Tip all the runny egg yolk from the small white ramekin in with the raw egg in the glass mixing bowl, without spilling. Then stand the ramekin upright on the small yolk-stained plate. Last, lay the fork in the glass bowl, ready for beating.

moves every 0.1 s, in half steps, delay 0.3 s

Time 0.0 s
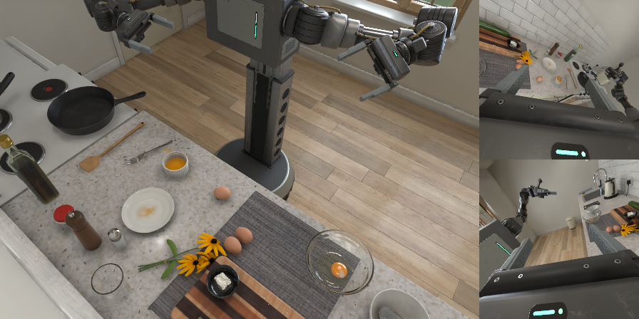C550 R444638483588507453452519414110e373665572 L572628423410529467457457579110e656649492

hold
L498500500
L493502495502500500500
L486506488504500499500
L476510480506502497500
L464514472507502497500e488488457
L453520464509502496500e483488444
L440526460511502494500e475488431
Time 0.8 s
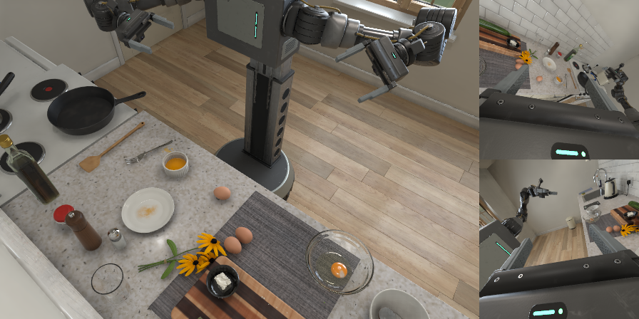C550 R444638483588507453452519414110e373665572 L571629422410530468457456579110e655649491

L429532456515502491500e467482421
L416540455516502489500e457480412
L406548455516502489500
L396554456516504487500
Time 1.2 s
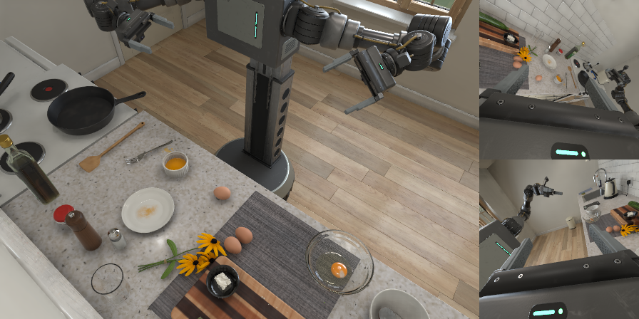C550 R444638483588507453452519414110e373665572 L561633415411535472457452576110e652646481

L387564460517504483500
L378574466516502479500
L371582475514502477500e404484400
L367588484512502475500e397482405
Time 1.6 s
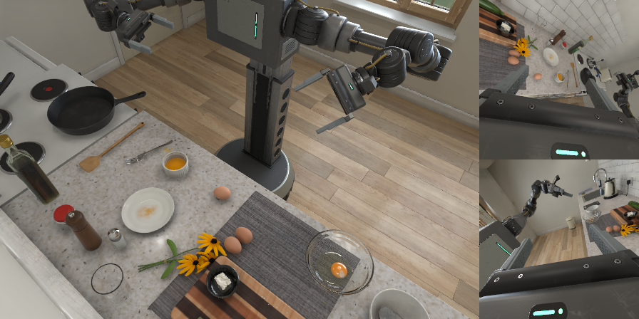C550 R444638483588507453452519414110e373665572 L542643406414545479455447572110e643642463

L367592494511502473500e383482410
L367598507509502472500e372488416
L371600516505504471500e366494425
L375604528500504469500e358498435
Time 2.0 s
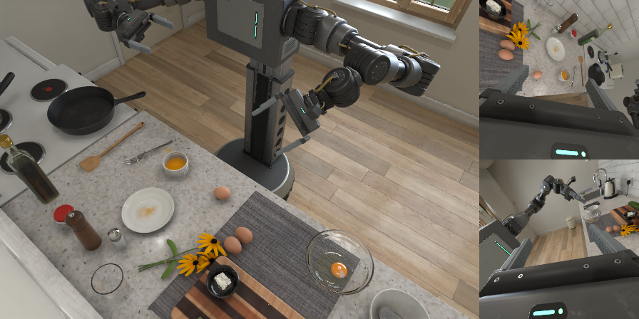C550 R444638483588507453452519414110e373665572 L517659401422560486448448567110e624639443

L381604537498504470500e358496447
L388602543494506471500
L397598550491506473500
L404592555489506474500
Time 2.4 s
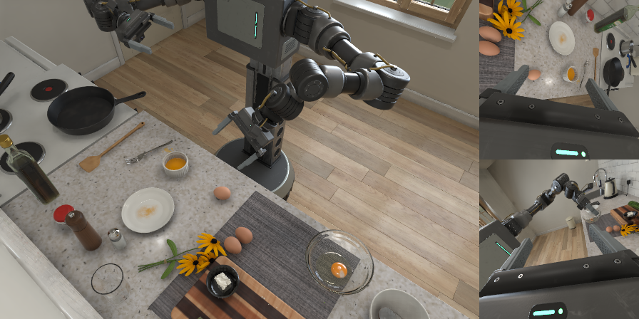C550 R444638483588507453452519414110e373665572 L491679405435575490440457567110e598637428

L413584557487508476500e366506493
L421578558486508478500
L431570556485508483500
L439562556485508485500
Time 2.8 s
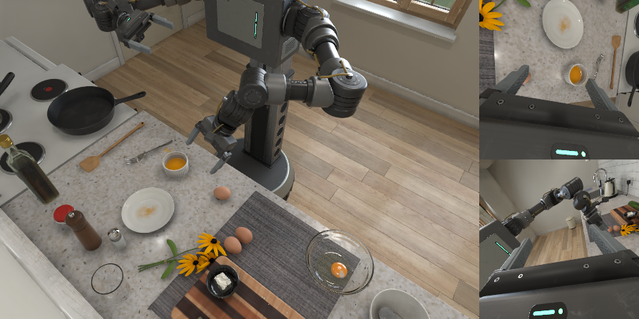C550 R444638483588507453452519414110e373665572 L471699415450586488436472572110e570639421

L449554552485508486500
L454544549486508490500e414508520
L461538544488508492500e426506520
L468532536489508494500
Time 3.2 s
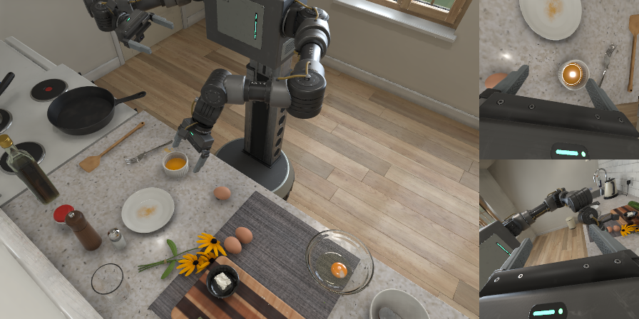C550 R444638483588507453452519414110e373665572 L458712425460590482438488578110e546641423

L475524529491506496500
L482516522493504497500
L490508514
L497504507
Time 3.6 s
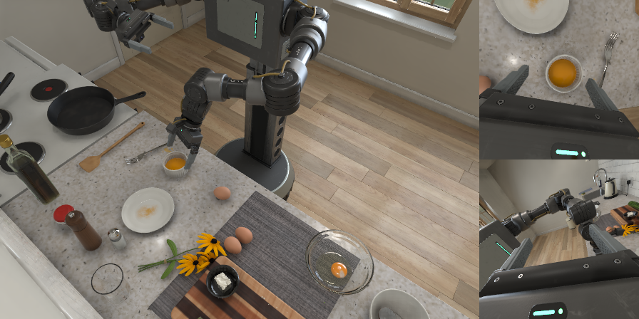C550 R444638483588507453452519414110e373665572 L450720434463590477442498581110e531643427

hold
hold
L498508498
L495518495
L490534492
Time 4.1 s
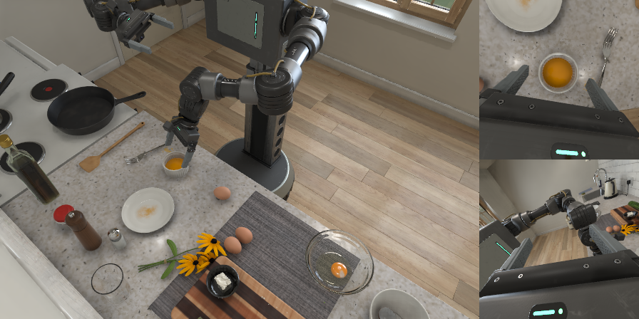C550 R444638483588507453452519414110e373665572 L448721436464590475443500582110e527644429

L488546490
L488550490
L490546492
L493534495498500500500
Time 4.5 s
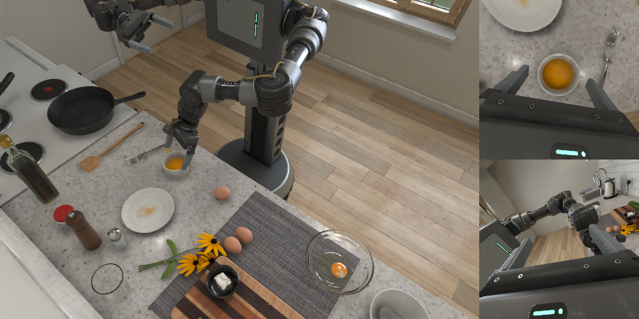C550 R444638483588507453452519414110e373665572 L448725435464590475443500582110e526646429

L496522499
L498510498
hold
hold
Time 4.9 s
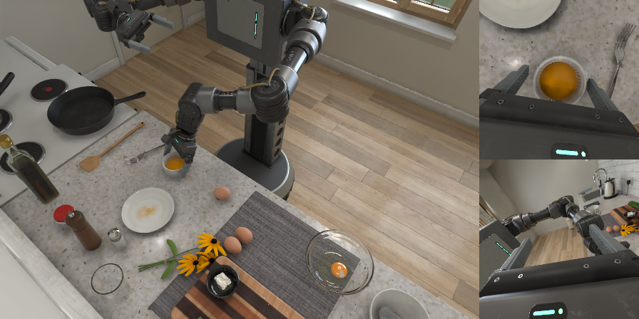C550 R444638483588507453452519414110e373665572 L445734433464590475443500582110e525653430

L500500500500500500460
L500500500500500500460
L500500502500500500460
L500498502500500500460
L500498500500500500460
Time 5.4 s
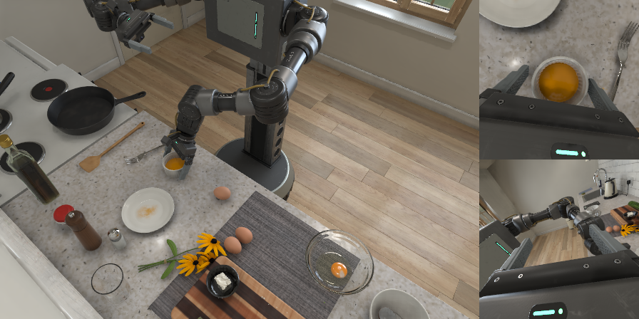C550 R444638483588507453452519414110e373665572 L445735433464590475443500582110e524654430

L500498500500500500490
L500498500500500500490
L500498500500500500490
hold
hold
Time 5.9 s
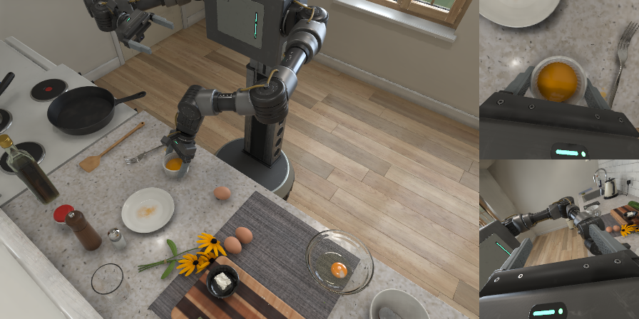C550 R444638483588507453452519414110e373665572 L445735433464590475443500582089e524654430

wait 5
L502498502
hold
hold
hold
L500486502
L500470502
L504442497500492500500
L511420494502484500500
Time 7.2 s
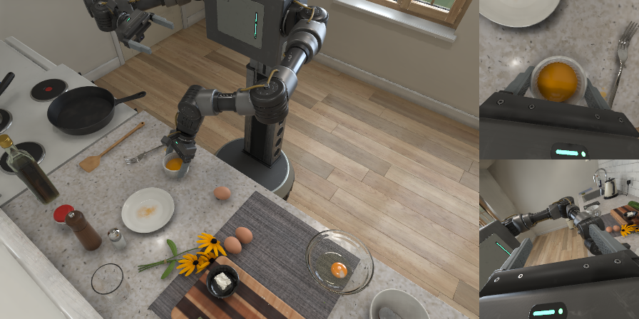C550 R444638483588507453452519414110e373665572 L445735433464590475443500582089e524654430

L527404481502472500500e506426497
L549402466502464500500e519404494
L574422449502460500500e539402491
L594446438502458500500e559412487
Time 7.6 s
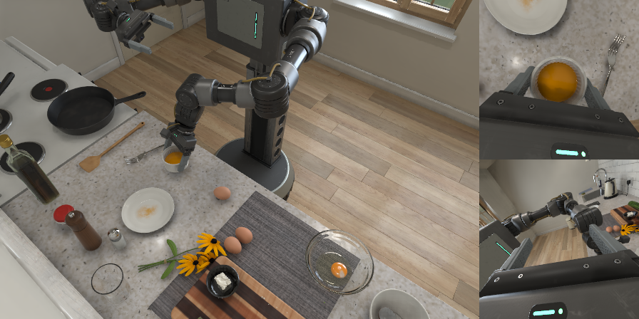C550 R444638483588507453452519414110e373665572 L446723432466590473437499578089e524648430

L607474429502458500500e568440485
L608488427502458500500e570464485
L608496427504458499500e571472487
L609498429504458499500e573476488
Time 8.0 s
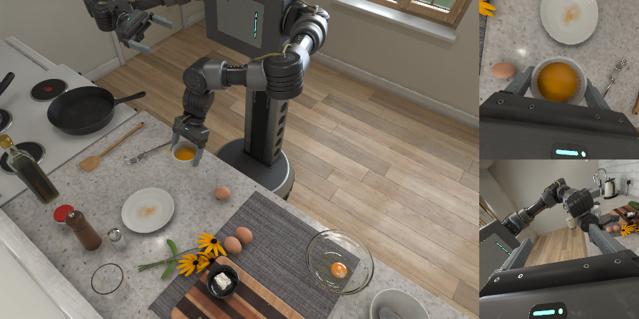C550 R444638483588507453452519414110e373665572 L461710423474590466419498558089e531630428

L607496431502460500500e573484490
L607498431502460500500e575498490
L607500431502460500500e576502492
L609498429502458500500
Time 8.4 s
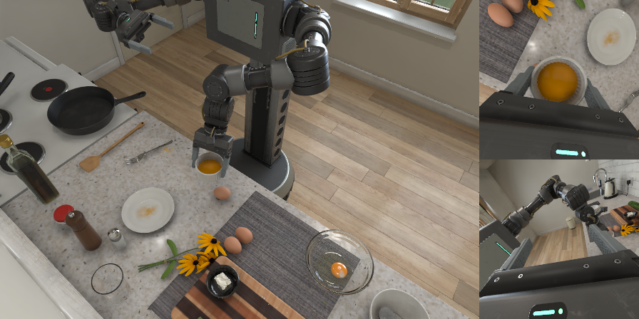C550 R444638483588507453452519414110e373665572 L482709408484591462406498533089e546624425

L609498431502458502500
L605498431502458502500
L607498433500460500500
L606498433500460500500
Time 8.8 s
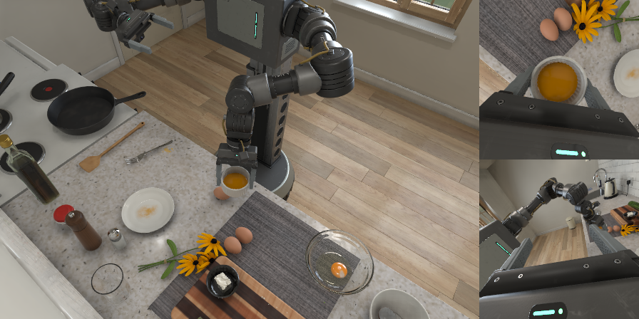C550 R444638483588507453452519414110e373665572 L503709394495592461400497506089e561624423

L607498433500458502500e552504505
L606498433502458502500
L606498433500460502500
L606498435500460502500
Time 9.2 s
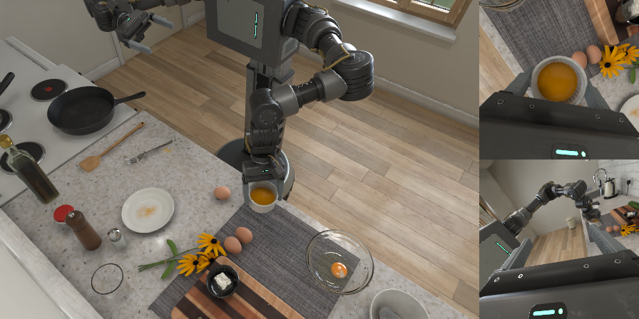C550 R444638483588507453452519414110e373665572 L524710381505592462402496478089e574626423

L604498436500460502500
L598498437500462502500
L585498445500466500500
L569496456500472500500
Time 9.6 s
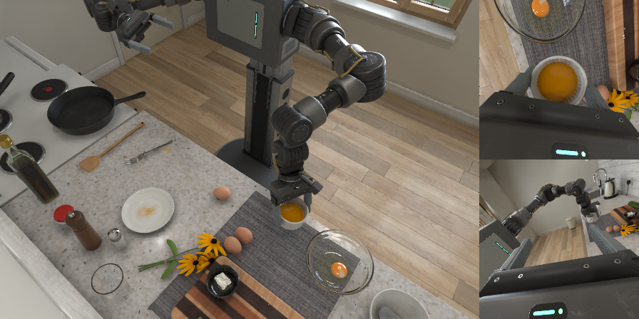C550 R444638483588507453452519414110e373665572 L545710368513593466412495452089e582628424

L545496471498482500500
L527496483498488500500
L513498492
hold
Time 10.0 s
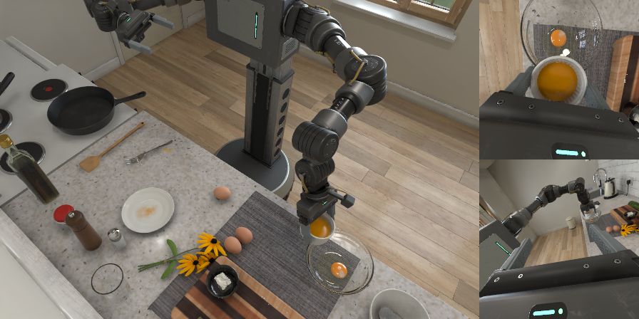C550 R444638483588507453452519414110e373665572 L561710357520593470425495434089e583630424

L500498500
hold
hold
L498496500501498504500
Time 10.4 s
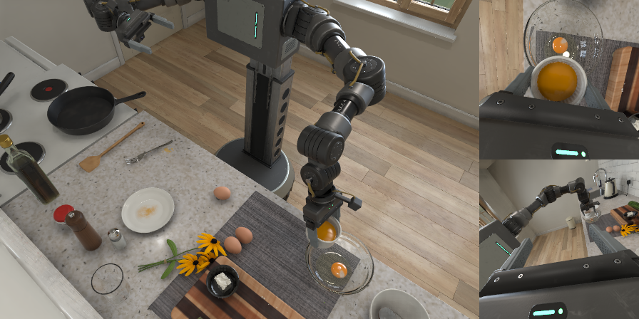C550 R444638483588507453452519414110e373665572 L564710356521593470427494431089e583631424

L498496500502496512500
L496496499504492522500
L496496499506490529500e525498505
L495496497507488535500
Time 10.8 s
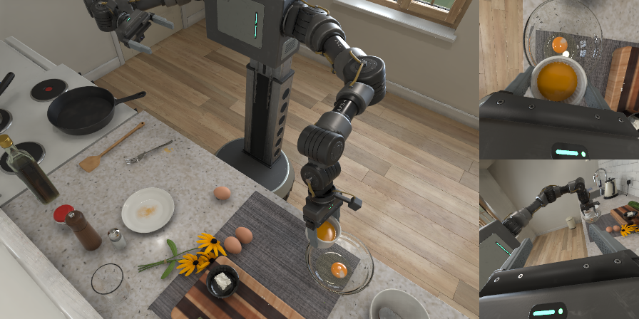C550 R444638483588507453452519414110e373665572 L563710356519594471428493431089e583631424

L495494495507486537500
L495494493505486540500
L498494488505488540500
L499494482503488540500
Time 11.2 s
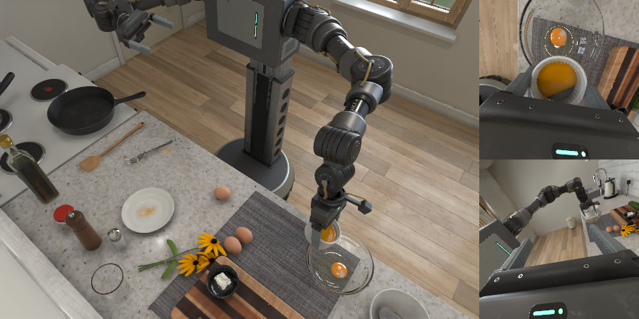C550 R444638483588507453452519414110e373665572 L563709355502597475436482426089e588631425

L500494480503488540500
L502496479501488540500
L502494477501488540500
L504492477499488539500
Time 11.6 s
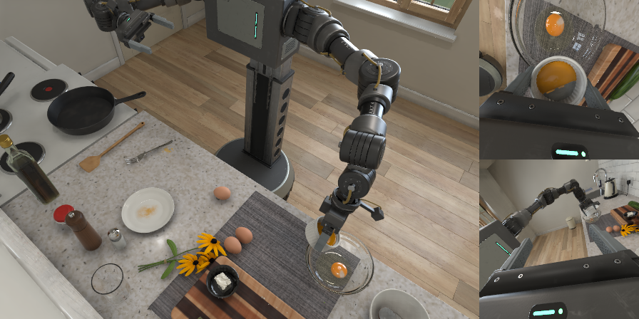C550 R444638483588507453452519414110e373665572 L562708352478595478449469420089e593634426

L506494477499490539500
L506494478499490539500
L507494480498490541500
L507492484498490541500
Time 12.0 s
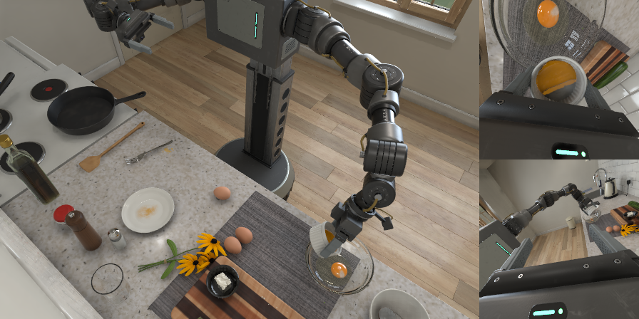C550 R444638483588507453452519414110e373665572 L562708347455586476466458416089e597639427

L508492488498490541500
L509492494496492542500
L510492498496492542500
L510490500495492540500
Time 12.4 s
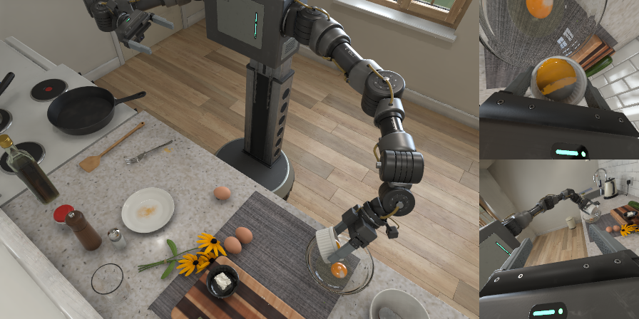C550 R444638483588507453452519414110e373665572 L563707344435571472484451415089e600645428

L510490500495492540500
L512486500493492540500
L513482502494494542500
L514474501494494542500
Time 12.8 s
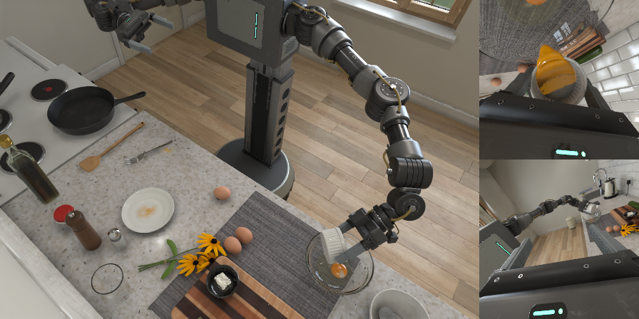C550 R444638483588507453452519414110e373665572 L565705343421550466502447416089e607653432

L515468503494496542500
L513462502491496538500
L511458502493496536500
L511458502494498532500
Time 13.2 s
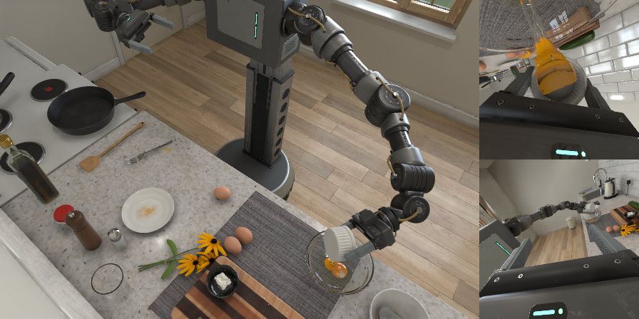C550 R444638483588507453452519414110e373665572 L568702343412525461521446418089e612663436

L511460504495498529500
L507466503494500523500
L505474503495500519500
L504480501496500513500
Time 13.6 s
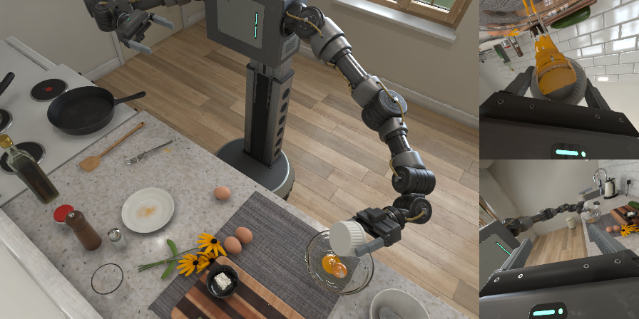C550 R444638483588507453452519414110e373665572 L570694343409503458535449421089e613670439

L502488502
hold
L498496502500500502500
hold
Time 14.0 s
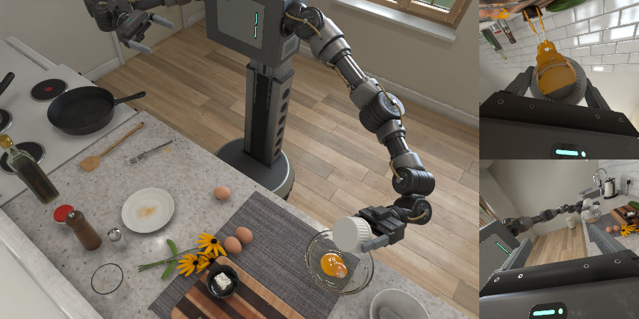C550 R444638483588507453452519414110e373665572 L572690344410491458541452423088e612672439

hold
L500498500
hold
hold
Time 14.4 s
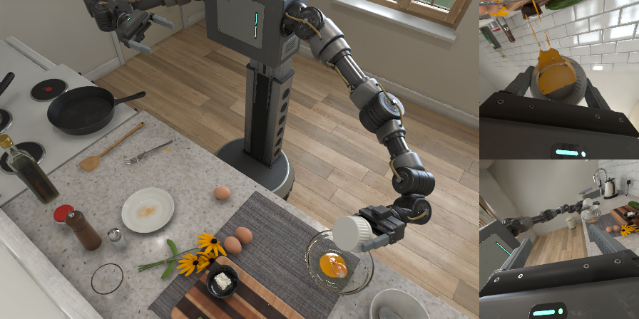C550 R444638483588507453452519414110e373665572 L571689344410490458541452422088e612672439

hold
hold
hold
hold
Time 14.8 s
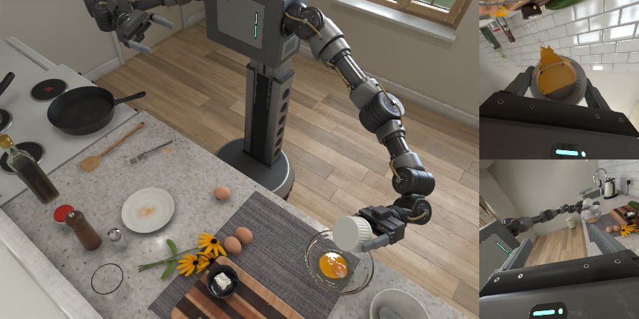C550 R444638483588507453452519414110e373665572 L571689344410490458541452422088e612672439

hold
hold
hold
hold
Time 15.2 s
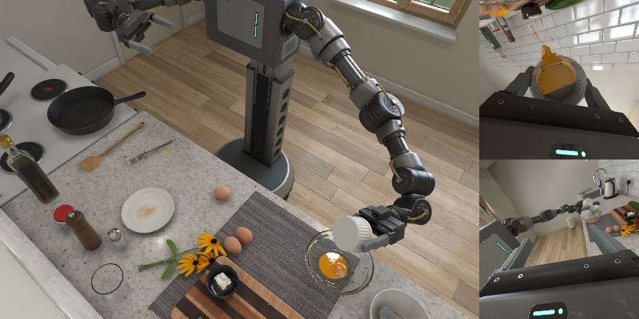C550 R444638483588507453452519414110e373665572 L571689344410490458541452422088e612672439

hold
hold
hold
hold
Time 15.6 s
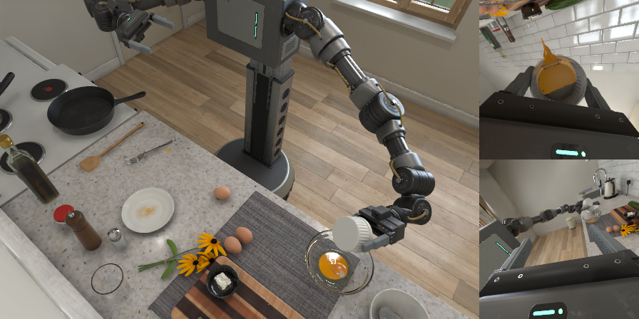C550 R444638483588507453452519414110e373665572 L571689344410490458541452422088e612672439

hold
hold
hold
hold
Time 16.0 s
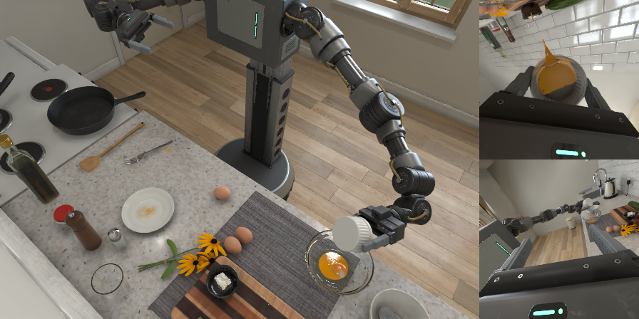C550 R444638483588507453452519414110e373665572 L571689344410490458541452422088e612672439

hold
hold
hold
hold
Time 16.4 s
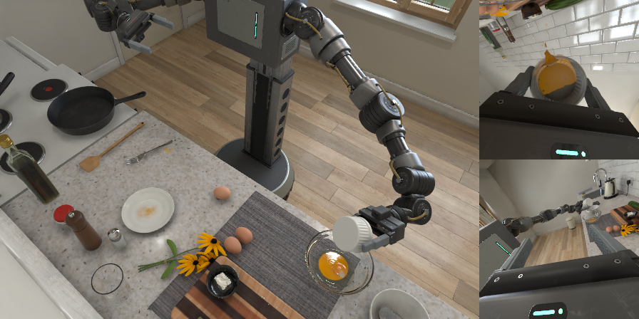C550 R444638483588507453452519414110e373665572 L571689344410490458541452422088e612672439

hold
hold
hold
hold
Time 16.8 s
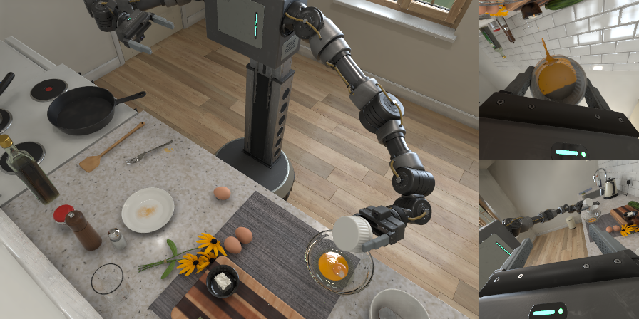C550 R444638483588507453452519414110e373665572 L571689344410490458541452422088e612672439

hold
hold
hold
hold
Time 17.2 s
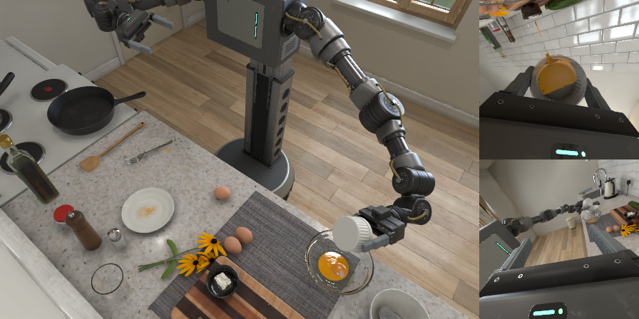C550 R444638483588507453452519414110e373665572 L571689344410490458541452422088e612672439

hold
hold
hold
hold
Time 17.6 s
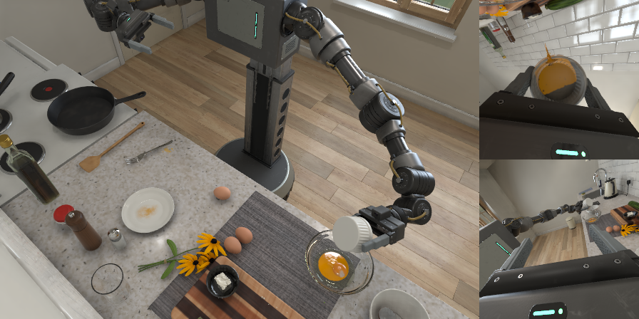C550 R444638483588507453452519414110e373665572 L571689344410490458541452422088e612672439

hold
hold
hold
hold
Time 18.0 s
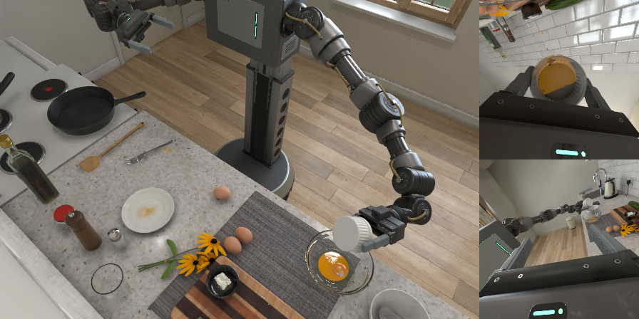C550 R444638483588507453452519414110e373665572 L571689344410490458541452422088e612672439

hold
hold
hold
hold
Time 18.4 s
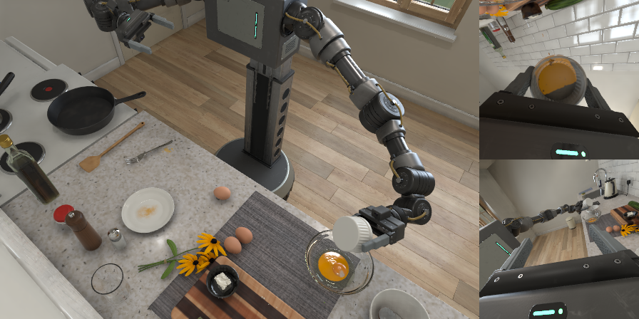C550 R444638483588507453452519414110e373665572 L571689344410490458541452422088e612672439

hold
hold
hold
hold
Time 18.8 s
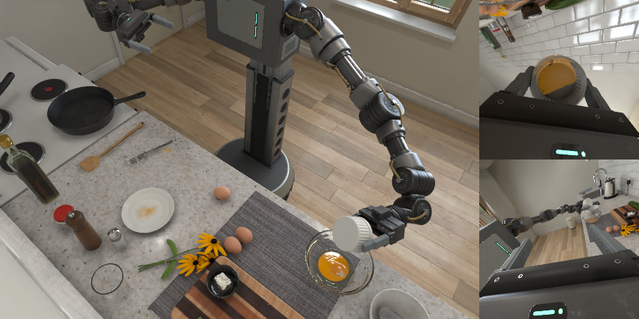C550 R444638483588507453452519414110e373665572 L571689344410490458541452422088e612672439

hold
hold
hold
hold
